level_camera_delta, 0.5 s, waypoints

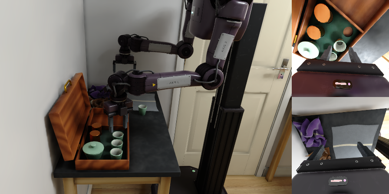R -107 452 1321, 0 100 0, 100 0 8, 110. L -86 510 799, 0 100 0, 82 0 57, 55. Base. Camera 600, 3 41 91, 100 -6 0

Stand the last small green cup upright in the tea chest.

R500500501 L526485575500500500503 B500500500
